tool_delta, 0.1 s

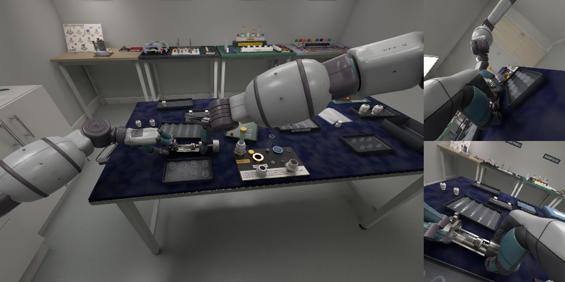R -36 468 532, -21 98 -1, -3 0 100, 27, tips 21 22 153, 23 85 155, 8 54 92. L -173 463 490, 54 79 28, -83 56 3, 16, tips 21 -32 154, 23 -83 155, 8 -54 93. Base. Head -1 40. Camera 504, 0 65 76, 100 0 0

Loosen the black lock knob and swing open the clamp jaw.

R500499500500500500484t502532493i505470490m500500497 L500500500500500500492t500495500i501507500m500500500 B500500500 E499500
